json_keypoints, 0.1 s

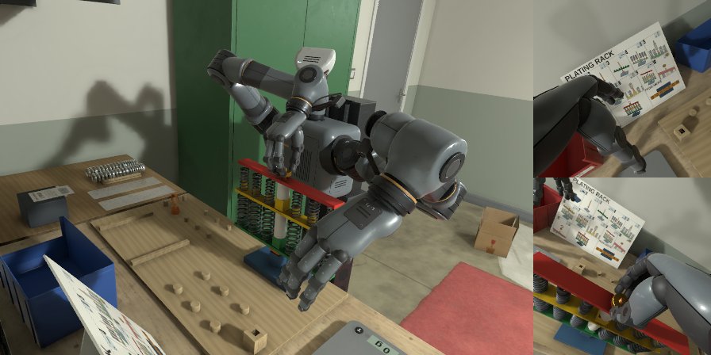R 377 239 1199, 1 15 -99, 100 6 2, 21, tips 16 26 123, 25 63 125, 6 65 124, -14 43 57. L 560 532 1173, 0 -26 -97, -100 1 0, 96, tips 17 13 122, 29 -106 123, 6 -107 125, -18 -107 121. Camera 898 809 1486, -59 -72 -38, -79 61 6
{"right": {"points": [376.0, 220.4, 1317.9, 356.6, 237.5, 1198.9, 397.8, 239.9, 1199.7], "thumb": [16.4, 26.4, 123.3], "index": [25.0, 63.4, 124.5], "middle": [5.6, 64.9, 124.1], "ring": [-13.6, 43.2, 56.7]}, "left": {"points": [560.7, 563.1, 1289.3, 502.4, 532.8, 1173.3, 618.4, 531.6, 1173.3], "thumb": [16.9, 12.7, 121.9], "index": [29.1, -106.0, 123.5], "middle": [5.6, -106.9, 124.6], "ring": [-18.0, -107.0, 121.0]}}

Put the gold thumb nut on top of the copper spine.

{"right": {"points": [373.2, 221.6, 1317.3, 363.3, 240.4, 1198.4, 389.8, 238.9, 1199.0], "thumb": [18.5, 44.8, 118.8], "index": [24.5, 54.6, 122.1], "middle": [5.6, 54.9, 120.5], "ring": [-13.5, 42.8, 56.7]}, "left": {"points": [560.3, 563.7, 1289.3, 502.1, 533.4, 1173.3, 618.1, 532.2, 1173.4]}}
